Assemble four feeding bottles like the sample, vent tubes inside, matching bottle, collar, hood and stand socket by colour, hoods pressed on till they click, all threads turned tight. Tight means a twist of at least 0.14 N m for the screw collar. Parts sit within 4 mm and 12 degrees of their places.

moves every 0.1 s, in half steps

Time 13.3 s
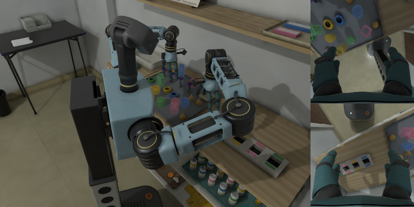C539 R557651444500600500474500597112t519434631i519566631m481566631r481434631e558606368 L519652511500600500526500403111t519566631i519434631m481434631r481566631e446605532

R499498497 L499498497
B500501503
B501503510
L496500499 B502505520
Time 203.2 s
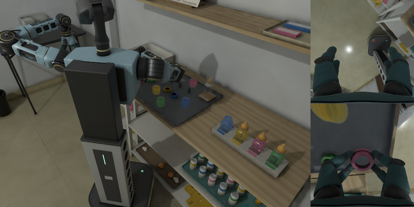C539 R476706576500600501415501447039t519473630i519528631m481528631r481472631e530661525 L368652566500600500598500482111t519566631i519434631m481434631r481566631e317606509

R607464417498522499500
R610472414497522501500
R613478413498522499500
R613478413498522499500
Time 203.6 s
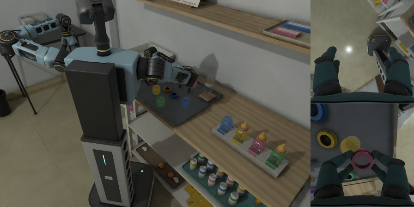C539 R494701561500600501409500459039t519473630i519528631m481528631r481472631e547659511 L368652566500600500598500482111t519566631i519434631m481434631r481566631e317606509

R611480410496522499500
R611478410498522499500
R609478409498522499500
R609478409498522499500
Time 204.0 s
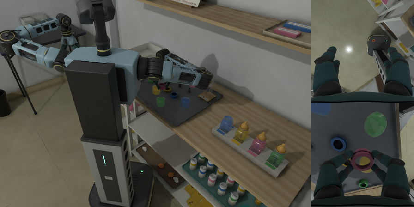C539 R513697546500600501404500471039t519473630i519528631m481528631r481472631e561649490 L368652566500600500598500482111t519566631i519434631m481434631r481566631e317606509

R607478409496522499500
R606478408498522499500
R606478408498522499500
R604476408498522499500e473330378
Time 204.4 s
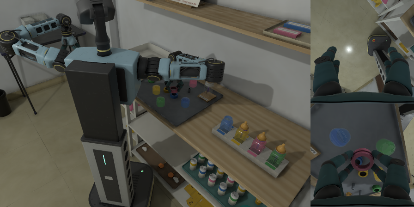C539 R531694531500600500401500483039t519473630i519528631m481528631r481472631e566624467 L368651566500600500598500482111t519566631i519434631m481434631r481566631e317606509

R604476408498522499500e450350387
R602476405500522500500e435378397
R602476405500522500500
R601476402498522499500
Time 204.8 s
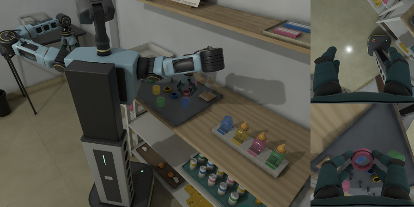C539 R548690515500600500400500496039t519473630i519528631m481528631r481472631e556601449 L368652566500600500598500482111t519566631i519434631m481434631r481566631e317606509

R599478402498522499500
R599478402498522499500
R597478401498522499500
R598478399499522497500
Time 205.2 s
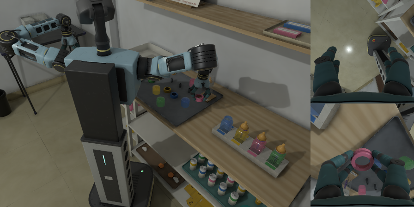C539 R565686498499600500400499509039t519473630i519528631m481528631r481472631e544593437 L368652565500600500598500482111t519566631i519434631m481434631r481566631e317606509

R594478398499522497500
R594478398498522499500
R592478397498522499500
R593478396498522499500
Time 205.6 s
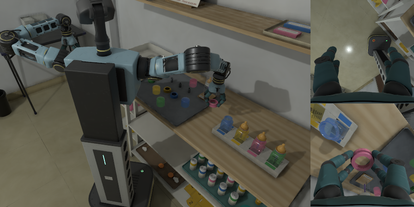C539 R581682481499600501403499523039t519473630i519528631m481528631r481472631e537592430 L368651565500600500598500482111t519566631i519434631m481434631r481566631e317606509

R593478396498520499500
R591478395498520499500
R590478397498522499500
R590478397496522499500
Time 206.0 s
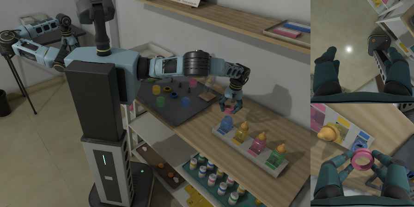C539 R597679463499600501406499535039t519473630i519528631m481528631r481472631e536595427 L368651565500600500598500482111t519566631i519434631m481434631r481566631e317606509

R589478394496522499500
R589480394496522499500
R589480394498522499500
R586480396498520499500
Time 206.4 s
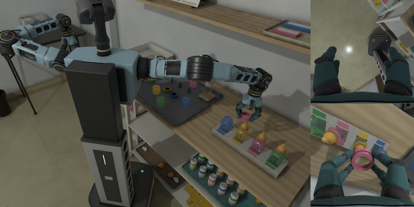C539 R612675444499600501412499547039t519473630i519528631m481528631r481472631e540600428 L368651565500600500598500482111t519566631i519434631m481434631r481566631e317606509

R585482399498520499500
R580488404496522499500
R565498424497522497500
R547506446496520499500
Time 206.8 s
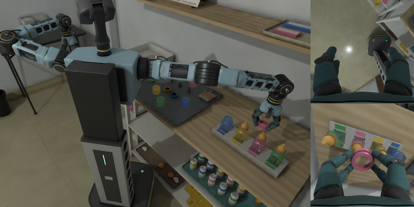C539 R625673428500600501418499557039t519473630i519528631m481528631r481472631e549608433 L368651565500600500598500482111t519566631i519434631m481434631r481566631e317606509

R526508473496514499500
hold
hold
R499498502
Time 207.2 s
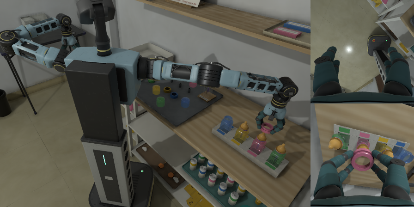C539 R628674426500600500421500561039t519473630i519528631m481528631r481472631e552611436 L368651565500600500598500482111t519566631i519434631m481434631r481566631e317606509

hold
hold
R500512500
R500526500
R497546501
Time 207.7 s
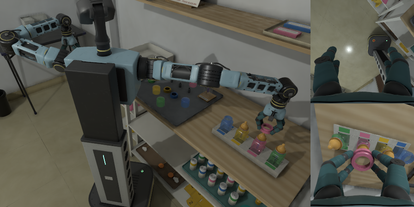C539 R628676426500600499421500561039t519473630i519528631m481528631r481472631e553612436 L368651565500600500598500482111t519566631i519434631m481434631r481566631e317606509

R497556501
R498558499
R498552499e506516506
R500536500e504514506
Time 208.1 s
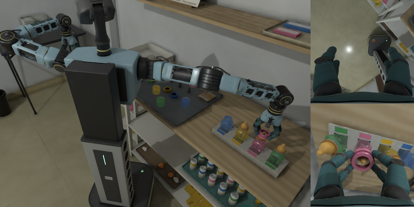C539 R628686426500600500421500561039t519473630i519528631m481528631r481472631e553616436 L368651565500600500598500482111t519566631i519434631m481434631r481566631e317606509

R497522501e504510501
R498510499e500506500
R498506499e500504500
R498504499
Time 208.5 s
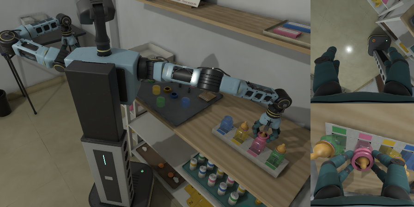C539 R628689426500600500421500561039t519473630i519528631m481528631r481472631e554618436 L368651565500600500598500482111t519566631i519434631m481434631r481566631e317606509

R498504499
R498506499
R500508500
R500512500
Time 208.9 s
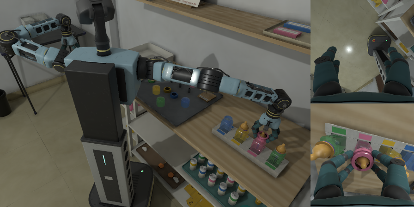C539 R627689426500600500421500561039t519473630i519528631m481528631r481472631e554618436 L368652565500600500598500482111t519566631i519434631m481434631r481566631e317606509

R500514500
hold
R502510501501500498500
hold
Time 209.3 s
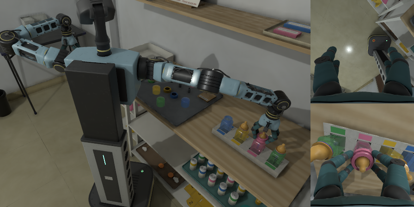C539 R627691426500600500421500561039t519473630i519528631m481528631r481472631e554619436 L368651565500600500598500482111t519566631i519434631m481434631r481566631e317606509

hold
hold
R500500500500528500500
R500498500500558500500
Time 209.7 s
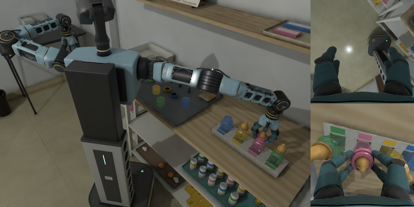C539 R627691426500600500423500564039t519473630i519528631m481528631r481472631e554619436 L368651565500600500598500482111t519566631i519434631m481434631r481566631e317606509

R500498500500592500500e502490507
R498500499500614500500
R498500499500628500500
R498500499500634500500
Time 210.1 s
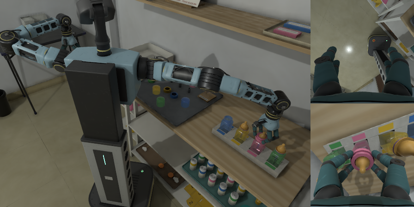C539 R627691426500600500474500597039t519473630i519528631m481528631r481472631e554617437 L368651565500600500598500482111t519566631i519434631m481434631r481566631e317606509

R500500500500636500500e505490512
R500500500500636500500
R500500500500636500500
R500500500500636500500
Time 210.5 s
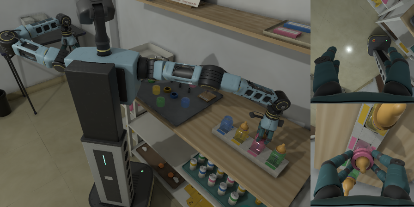C539 R627691426500600500552500586039t519473630i519528631m481528631r481472631e555616439 L368651565500600500598500482111t519566631i519434631m481434631r481566631e317606509

R498500499500636500500
R498500499501636498500
R498500499501636498500
R500500500501636498500e500498500
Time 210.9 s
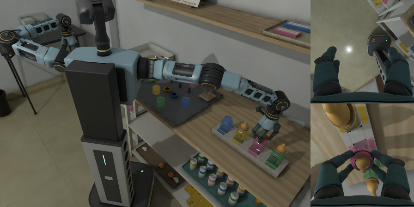C539 R627692426500600500598500522039t519473630i519528631m481528631r481472631e555615440 L368651565500600500598500482111t519566631i519434631m481434631r481566631e317606509

R500500500500636500500
R500500500500636500500e501506498
R500500500500636500500
R500500500501636498500
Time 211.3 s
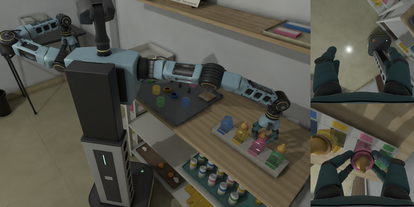C539 R627692426499600500583500444039t519473630i519528631m481528631r481472631e556615440 L368651565500600500598500482111t519566631i519434631m481434631r481566631e317606509

R500500500501636498500e499498497
R498500499500636500500
R500500500500636500500e499504497
R500500500498636499500
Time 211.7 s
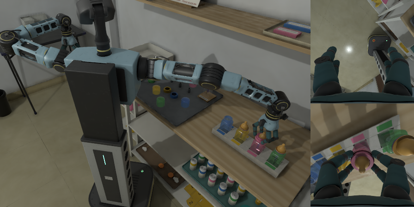C539 R627692426499600500517500401039t519473630i519528631m481528631r481472631e556615440 L368651565500600500598500482111t519566631i519434631m481434631r481566631e317606509

R500500500498636499500t500513497m500477492
R498500499500636500500e496498499
R498500499501636498500
R501500498501634498500e497502495
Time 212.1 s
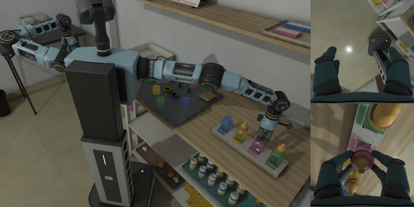C539 R627692426500600500441500420039t519473630i519528631m481527631r481472631e556615440 L368651565500600500598500482111t519566631i519434631m481434631r481566631e317606509

R501500498500618500500
R500500500500596500500
R500500500500562500500
hold
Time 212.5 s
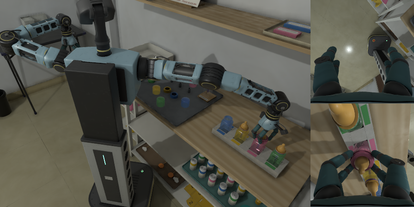C539 R627692426500600500405500468039t519473630i519528631m481527630r481472631e556615440 L368651565500600500598500482111t519566631i519434631m481434631r481566631e317606509

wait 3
Rt500507499i500488497m500488497r500512497
Rt500499500i500499500m500501500r500500501
Rt500498500i500502500m500502500r500498500
Rt500496500i500504500m500504500r500496500
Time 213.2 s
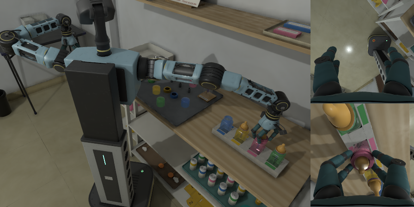C539 R627692426500600500404500472043t519471631i519530631m481530631r481470631e556615440 L368651565500600500598500482111t519566631i519434631m481434631r481566631e317606509

Rt500494500i500506500m500506500r500494499
Rt500494500i500506500m500506500
Ri500504500r500497500
Rt499499500i500501500m500501500
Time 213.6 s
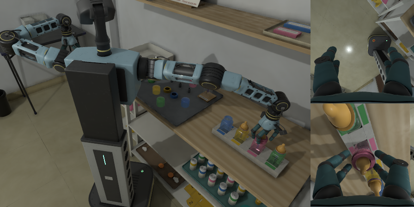C539 R628692426500600500404500472055t519465631i519536631m481535631r481465631e556615440 L368651565500600500598500482111t519566631i519434631m481434631r481566631e317606509

R498498499500486500500
R498498499500460500500
R498498499500426500500
R497498501500396500500
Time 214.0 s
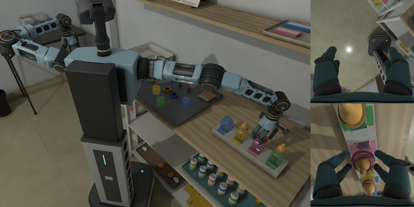C539 R628692426500600500415500447054t518465631i519536631m481535631r481465631e556615440 L368651565500600500598500482111t519566631i519434631m481434631r481566631e317606509

R498498499500376500500
R498498499500366500500
R498498499501364498500
R497498501501364498500
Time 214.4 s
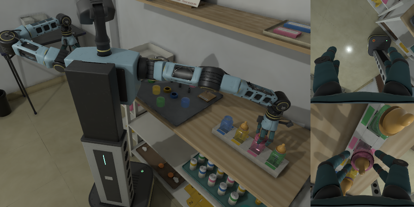C539 R628692426500600500477500403054t518465631i519536631m481535631r481465631e555617438 L368651565500600500598500482111t519566631i519434631m481434631r481566631e317606509

R498498499500364500500
R498498499500364500500
R498500499500364500500e499506497
R498500499500364500500
